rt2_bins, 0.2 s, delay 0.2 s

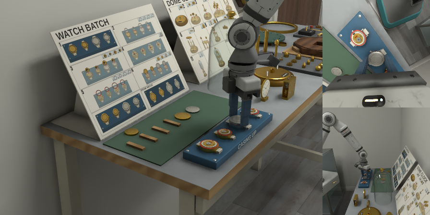R 413 259 47, -1 0 -100, -96 28 1, 48. Camera -326 1073 565, 73 -55 -41, -61 -80 -1

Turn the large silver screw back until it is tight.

0 128 128 128 126 127 51 167
